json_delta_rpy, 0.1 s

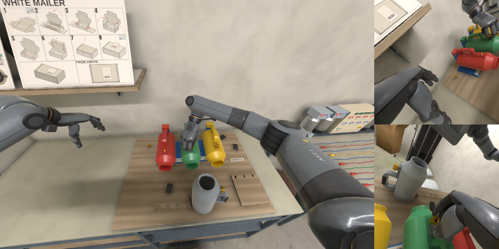R 558 -63 195, -1 0 -100, -80 60 1, 21, tips 17 27 123, 25 64 124, 6 64 124, -13 40 66. L 539 365 337, 0 0 -100, -91 42 0, 87, tips 17 5 123, 28 -98 125, 6 -99 125, -17 -99 121. Base. Head -5 41. Camera 135 -5 724, 75 -7 -66, -9 -100 0

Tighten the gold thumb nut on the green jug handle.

{"right": {"position": {"x": -0.6, "y": 0.0, "z": 0.1}, "rotation": {"roll": -0.1, "pitch": -0.2, "yaw": -9.8}, "grip": 0.02, "thumb": {"thumb_x": 2.5, "thumb_y": 18.9, "thumb_z": -10.0}, "index": {"index_x": -1.0, "index_y": -9.4, "index_z": -3.6}, "middle": {"middle_x": 0.0, "middle_y": -9.0, "middle_z": -4.5}, "ring": {"ring_x": 0.1, "ring_y": 0.0, "ring_z": -2.0}}}
